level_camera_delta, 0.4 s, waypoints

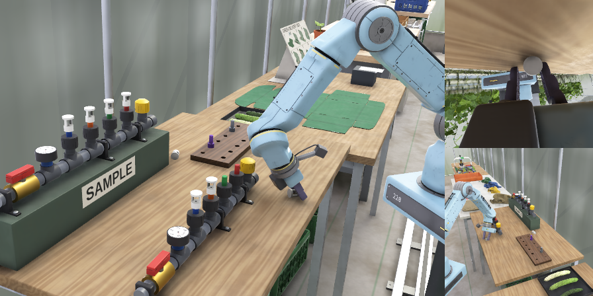R 222 554 1095, 52 83 21, -37 0 93, 31. Base. Camera 571, 2 37 93, 100 -5 0

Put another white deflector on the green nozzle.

R500499500500499500469 B500500500
